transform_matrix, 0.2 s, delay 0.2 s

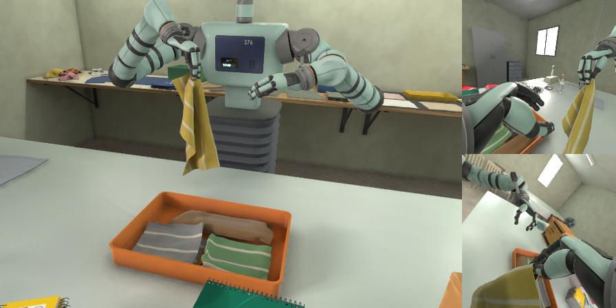R 438 -45 361, -2 22 -98, 58 80 16, 0, tips 12 38 104, 18 41 105, 3 39 106. L 454 135 324, -20 -79 -58, -91 37 -19, 32, tips 13 -17 104, 18 -61 105, 4 -62 105. Base. Camera 1253 263 470, -90 -22 -37, -25 97 3
right matrix: -0.812 0.583 -0.021 0.438 0.566 0.796 0.217 -0.045 0.143 0.164 -0.976 0.361; gripper: 0.000; thumb: 0.012 0.038 0.104; index: 0.018 0.041 0.105; middle: 0.003 0.039 0.106
left matrix: -0.360 -0.910 -0.204 0.454 -0.487 0.370 -0.791 0.135 0.796 -0.185 -0.577 0.324; gripper: 0.032; thumb: 0.013 -0.017 0.104; index: 0.018 -0.061 0.105; middle: 0.004 -0.062 0.105
base: 0.000 0.000 0.000

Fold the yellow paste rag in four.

right matrix: -0.906 0.417 -0.074 0.434 0.399 0.899 0.182 -0.037 0.142 0.136 -0.980 0.361; thumb: 0.018 0.072 0.082; index: 0.015 0.016 0.091; middle: 0.005 0.026 0.098
left matrix: -0.375 -0.888 -0.268 0.462 -0.457 0.428 -0.779 0.136 0.806 -0.170 -0.566 0.330; thumb: 0.013 -0.016 0.104; index: 0.018 -0.062 0.105
